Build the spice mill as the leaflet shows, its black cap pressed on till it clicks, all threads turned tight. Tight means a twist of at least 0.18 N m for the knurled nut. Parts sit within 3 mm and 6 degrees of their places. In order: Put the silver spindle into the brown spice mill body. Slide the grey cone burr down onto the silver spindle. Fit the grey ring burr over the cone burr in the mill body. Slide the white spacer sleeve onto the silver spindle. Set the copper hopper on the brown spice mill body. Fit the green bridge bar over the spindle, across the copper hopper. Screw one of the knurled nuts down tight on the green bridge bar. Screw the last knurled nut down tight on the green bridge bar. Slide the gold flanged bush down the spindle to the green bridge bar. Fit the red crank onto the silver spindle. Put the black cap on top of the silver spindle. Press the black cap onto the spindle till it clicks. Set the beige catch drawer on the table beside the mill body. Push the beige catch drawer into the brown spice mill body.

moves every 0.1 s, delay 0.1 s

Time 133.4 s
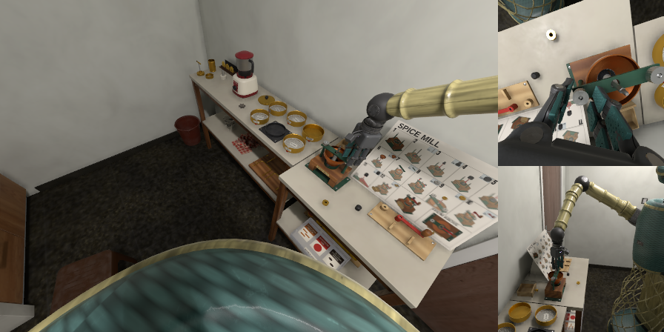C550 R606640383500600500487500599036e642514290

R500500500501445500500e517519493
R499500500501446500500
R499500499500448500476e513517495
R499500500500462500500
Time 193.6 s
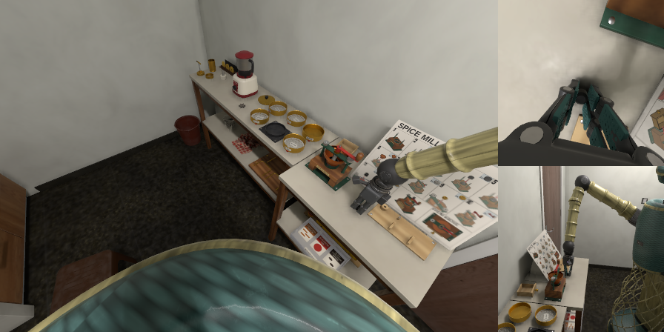C550 R617676347499600500581501558018e639513292

R500488500
R499477500
R499466500
R499454501e505476471
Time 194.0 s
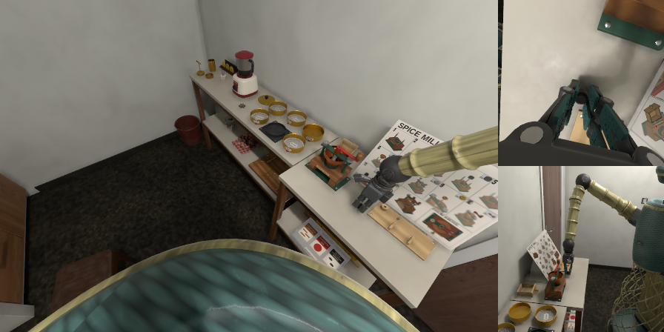C550 R617670347499600501581500558018e640509288

R498446504e505474467
R496443510e502476470
R493444516e499479476
R490447524e495483486
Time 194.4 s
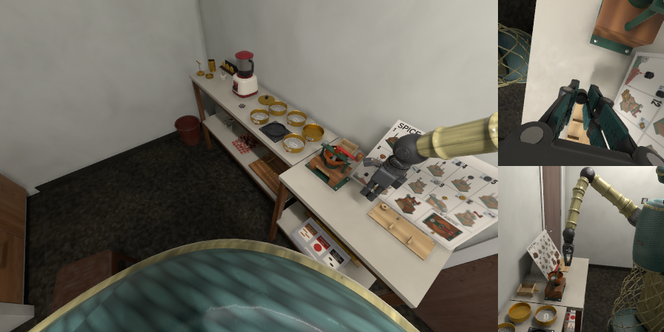C549 R616648349499600501581500558018e641498276

R487451531e491487496
R484457538e487492506
R483461543e485495514
R481466546e483499521
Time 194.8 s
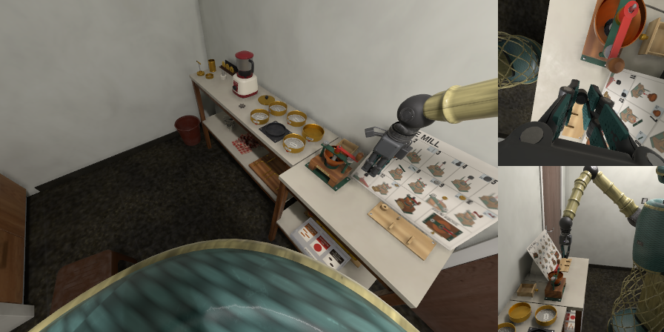C549 R610626362499600500581501558018e637491273

R480470548e481501525
R481474546e481503526
R482478542e482504525
R485488534e485507522
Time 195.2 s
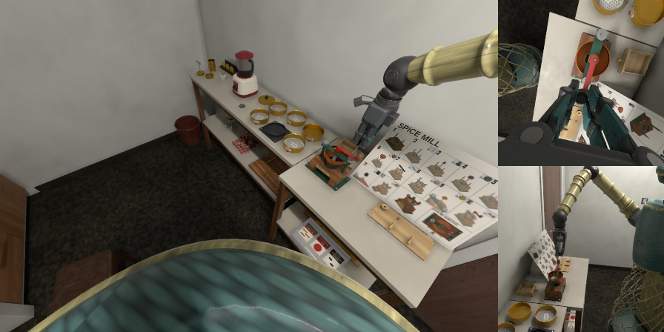C550 R602612382499600500581501558018e629491283

R489501526e489510521
R494518516e494513519
R496531509e497515518
R499537503e500517516
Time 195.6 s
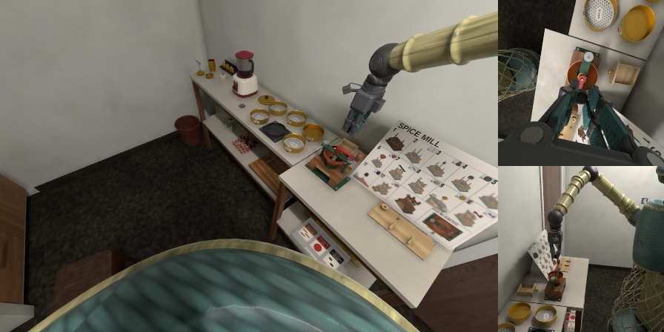C550 R597612394499600500581501558018e624495292

R500536500e501516513
R500526499e500511509
R499515499500500499500e500507506
R499506500e500503503
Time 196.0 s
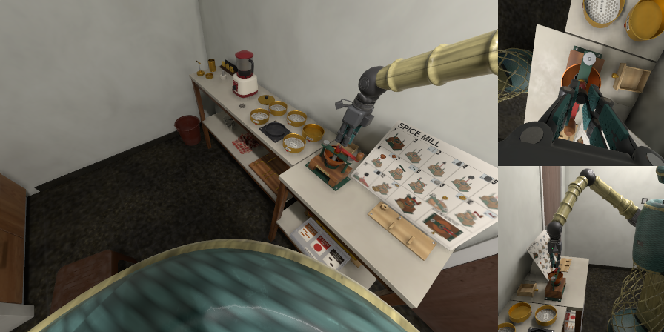C550 R597627395499600500581501558018e624502298

hold
hold
hold
R500500500
R499502500
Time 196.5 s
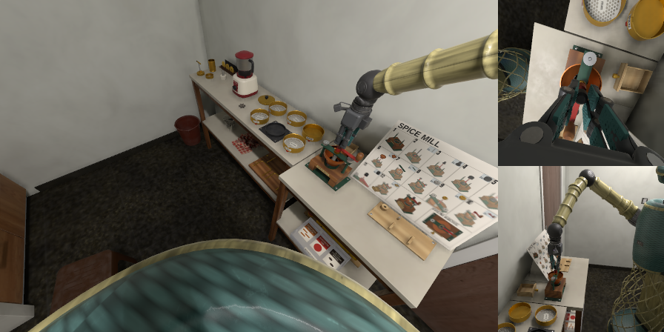C550 R597629395500600500581500558018e624503299

R498504500
R499505500
R500506499
R500506499
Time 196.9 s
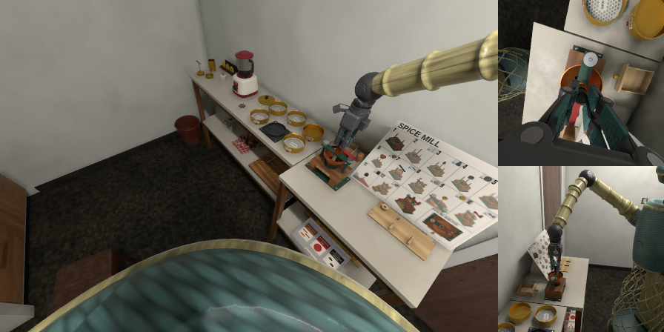C550 R596631395500600500582500558018e623503300

R500505500
R500505500
R500506500
R500507499
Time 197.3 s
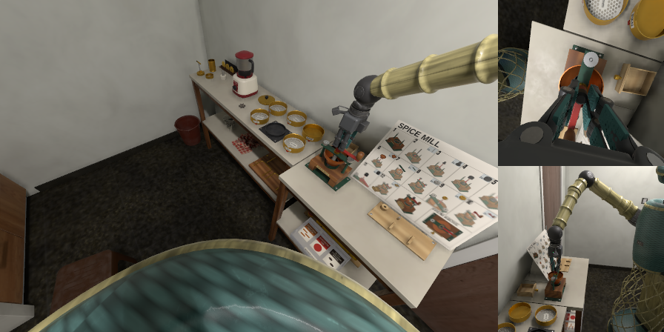C550 R596633395500600500582500558018e623505300

R500509499
R500512500
R500514500
R500517500
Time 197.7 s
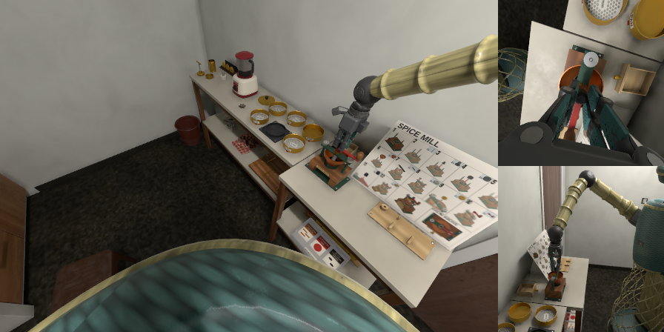C549 R596633396500600501582500558018e624505301

R500519499
R501501501
R500501501
R500501501500500500500
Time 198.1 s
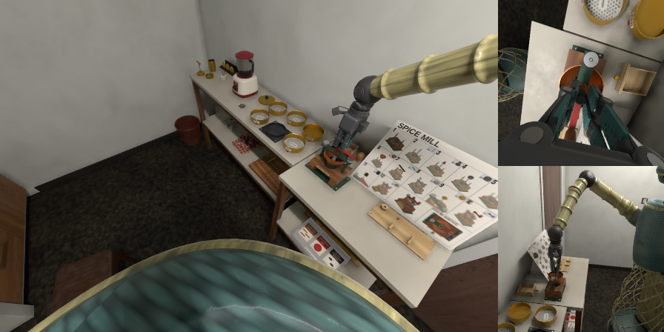C550 R596633395500600500582500558018e623504301

R500501499
hold
R500501500
R500501499499500500512
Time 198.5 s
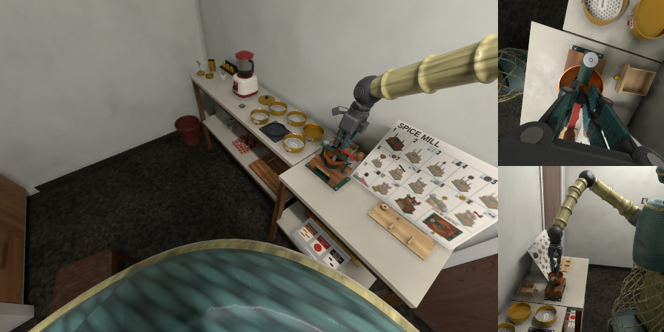C550 R596633395500600501582500558018e623504301

hold
R499501500500500500500
R499499500
R499498500
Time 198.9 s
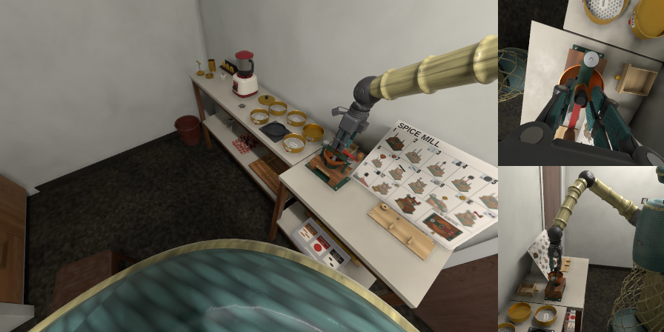C550 R596633395499600500582501558030e623505301

R500493500
R500488500500500500470
R499484502
R497485504
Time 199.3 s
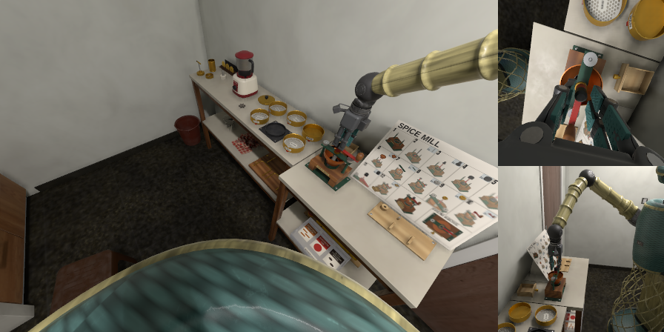C550 R596630395499600500582500558022e623503300

R495491508
R494498509499500500500
R496500506
hold
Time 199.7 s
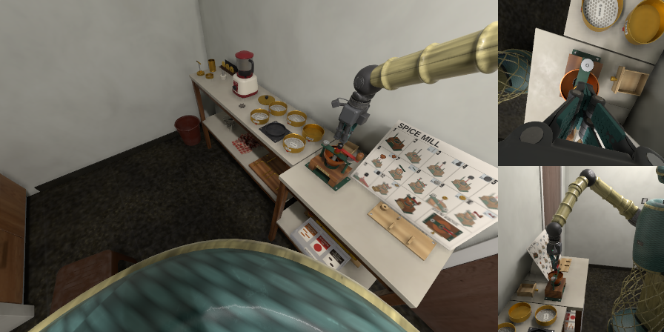C550 R594626398499600499582501558000e621502300

hold
hold
hold
hold
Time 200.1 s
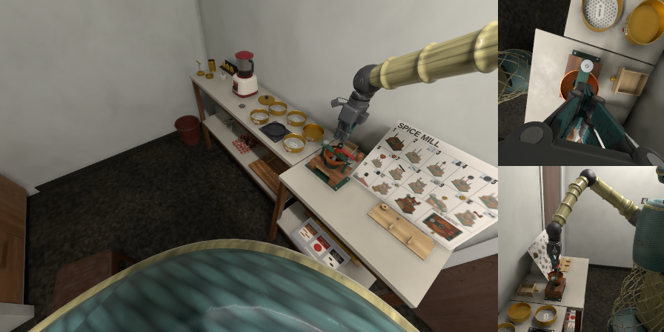C550 R594626398499600499582501558000e621502301

hold
R499503500501500499500
R499506500
R499506500
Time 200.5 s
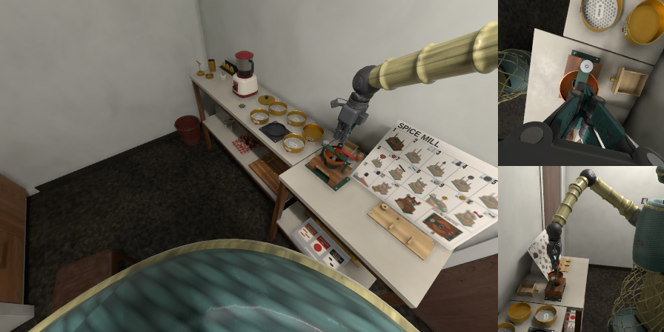C550 R594627399500600500582500558000e620502301

R500505500
R500505500
R500505500e504505501
R500506499
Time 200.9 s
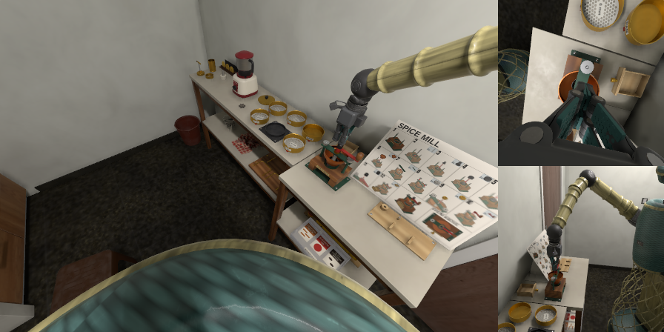C550 R594629399500600500582500558000e620503302

R500509499
R500512500
R500515500
R500517500
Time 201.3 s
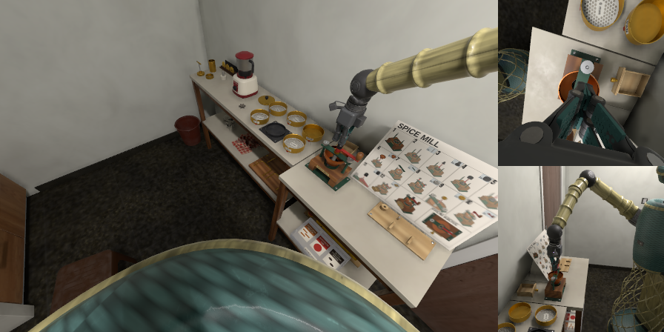C549 R594630399501600500582499558000e621504303

R501520499
R501521499
R501522500
R501523500
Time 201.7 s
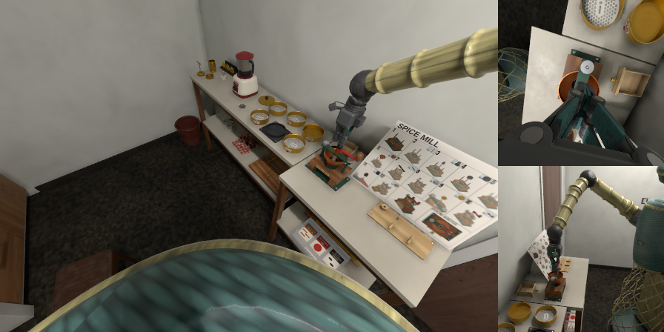C549 R594630400502600500582499558000e620505304

R501522499
R501517499
R501511499
R501504500
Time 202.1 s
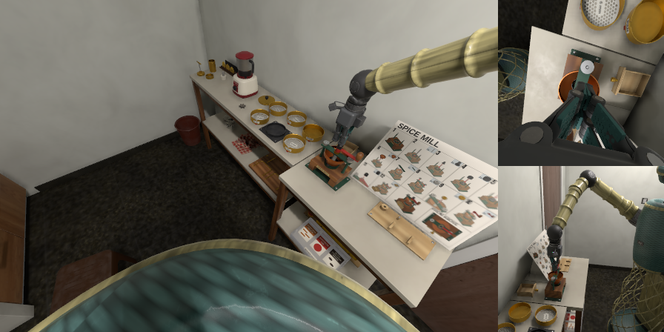C549 R594630399501600500582499558000e620504304

R501498500
R500492499
R500488499
R499491500
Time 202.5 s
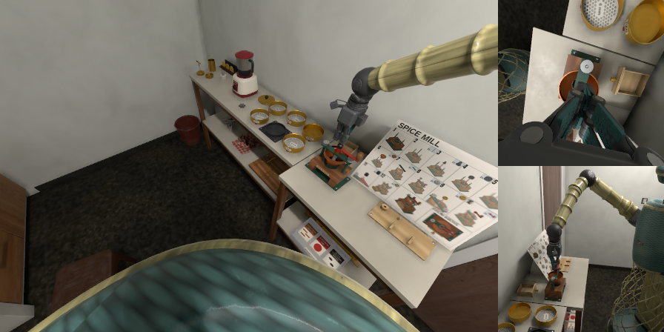C550 R594627398500600500582500558000e620503301

hold
hold
hold
R500494499500501500500
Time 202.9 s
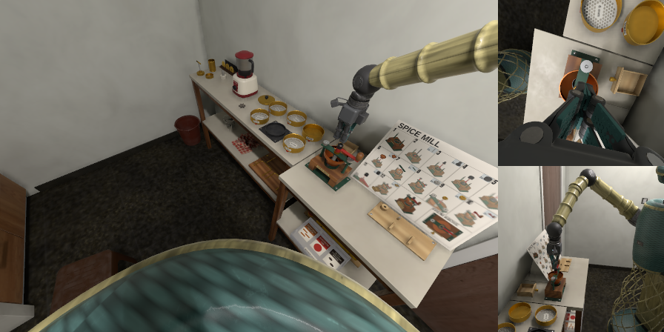C550 R594626398500600500582500558000e620502301

R500489500500503500500
R504486504501506499500
R510489509501509499540e499498499
R516500516501514499540
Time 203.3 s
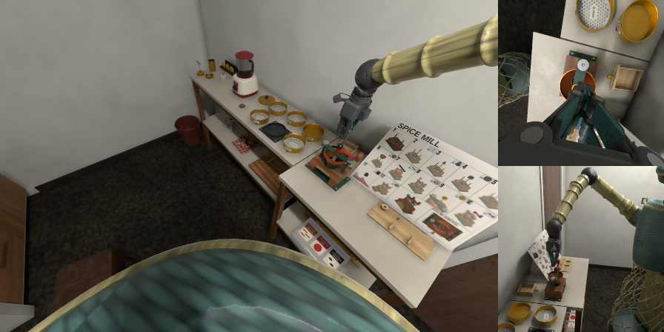C550 R596622400501600501585499552000e619500300

R523515521502520499540
R529524527503528498540
R531527530504534498540
R532528530505538498540e487523525
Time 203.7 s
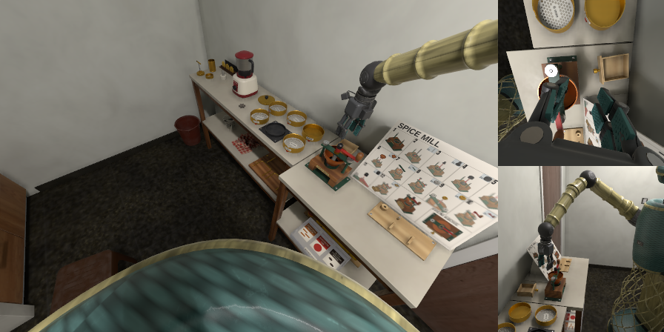C550 R606628410504600503598496519064e617504305

R532528530506539498535
R533529530507538498500
R532529529507537499500
R526533524507534499500
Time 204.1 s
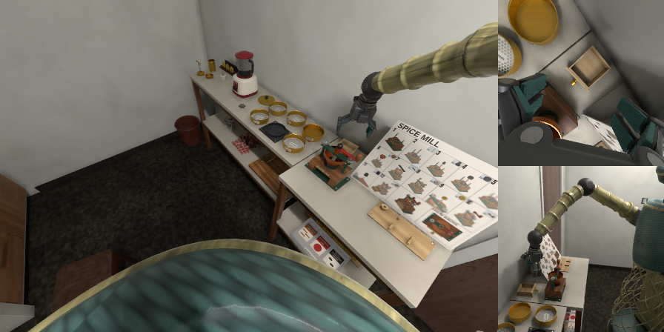C550 R620641423509599507592495462112e611516316

R518538517506529499500
R510540509505523499500e491528516
R503537503504517500500
R500526500503509500500
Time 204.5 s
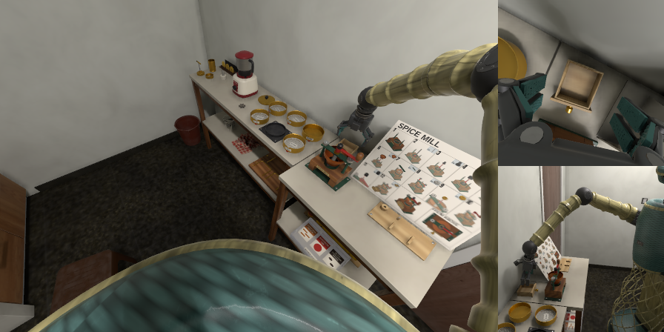C550 R627657429512599510570499428112e606529325

R499515500
R499507499
hold
hold
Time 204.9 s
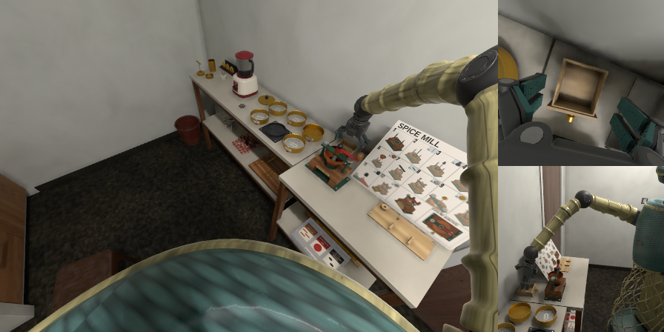C550 R627664429513599511566500425112e605534327

hold
R497504500
R495510500
R495519500
R497523499
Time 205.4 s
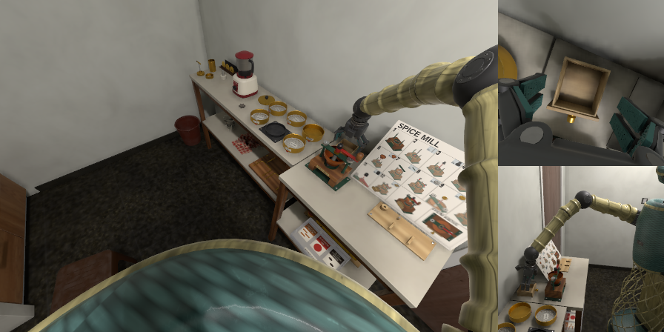C550 R626666429513598511566500425112e604535328

R499521499
R500514500
hold
R499502499
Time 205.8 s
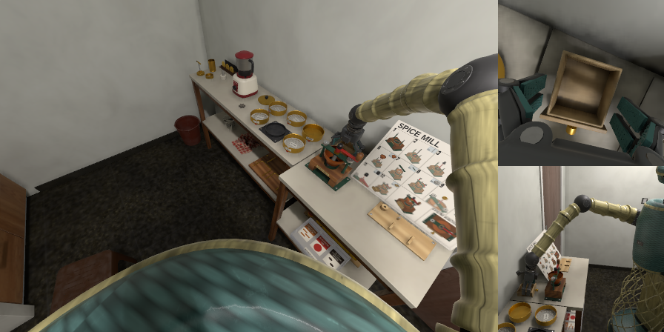C550 R625674429513598511566500425112e604541330

hold
R500500500500501500460
R500500500500501500460
R500500500500500500460
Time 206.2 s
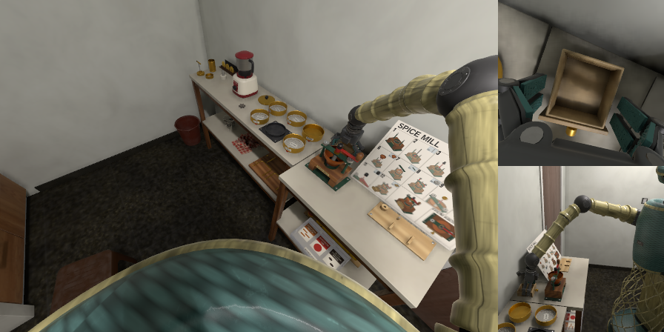C550 R625675429513598511565500424111e604541330

R500500500500499500460
R500500500500500500490
R500500500500500500490
R499500500500500500490
